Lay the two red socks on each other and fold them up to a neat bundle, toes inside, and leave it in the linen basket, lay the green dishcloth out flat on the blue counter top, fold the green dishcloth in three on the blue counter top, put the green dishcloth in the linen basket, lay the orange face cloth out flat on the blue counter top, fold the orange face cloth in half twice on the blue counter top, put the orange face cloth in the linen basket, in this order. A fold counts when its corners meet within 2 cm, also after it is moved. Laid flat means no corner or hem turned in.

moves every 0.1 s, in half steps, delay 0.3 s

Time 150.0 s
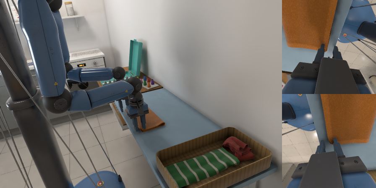C523 R481629443500600500592500540030e415561399 L458629496500600500408500460030e379561508

R498460549500544500500 L494456548487502496500
R502474573500564500506 L496468574483502493506
R502482585500574500500 L496476586480502491500
R500484587500578500506 L496478588480502491506
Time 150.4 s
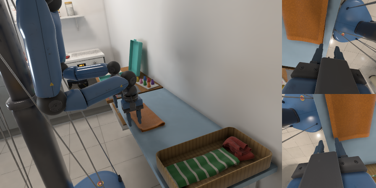C523 R478620448500600500598500522039e415560397 L454619500502600494408500461039e373560507

R502484587500578502500 L496478588481504493500
R502482585500578502506 L496478588479504493506
R502482585502578500500 L496478588478504491500
R502484585502578500503 L496478588480502491503
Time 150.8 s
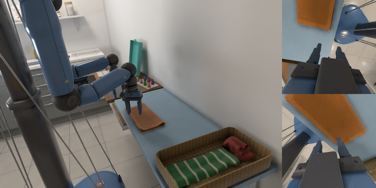C523 R478616467500600499594500465051e426561406 L453614519508597479407500463051e374560501

R502486575500568500500 L496480576483502495500
R501488557500550500500 L497486557487502496500
R499494533502530500500 L499492533493502497500
L500496512
